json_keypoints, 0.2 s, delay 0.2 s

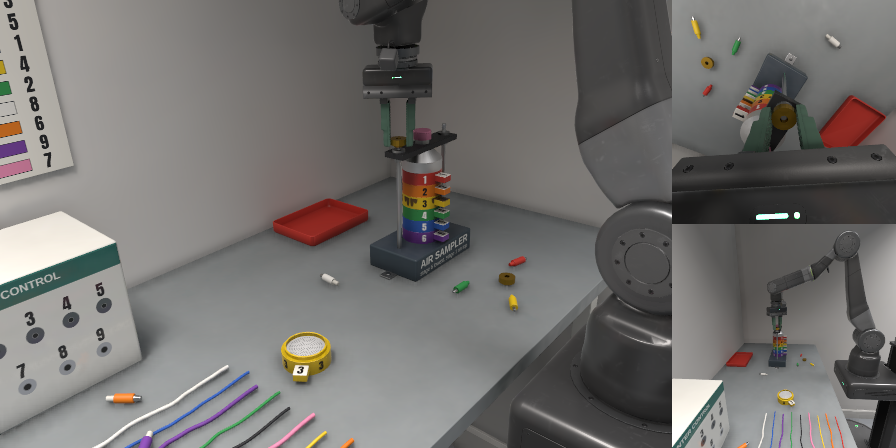R 525 -126 1053, 0 0 -100, 82 57 0, 27. Base. Camera -73 635 1323, 65 -65 -40, -72 -69 -5
{"arm": {"points": [525.7, -125.8, 1173.0, 506.2, -139.5, 1053.1, 544.7, -113.0, 1052.9]}, "base": [0.0, 0.0, 0.000]}

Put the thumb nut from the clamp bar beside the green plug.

{"arm": {"points": [525.7, -126.1, 1175.1, 522.6, -136.0, 1055.1, 529.8, -116.9, 1055.1]}, "base": [-0.1, 0.0, 0.000]}
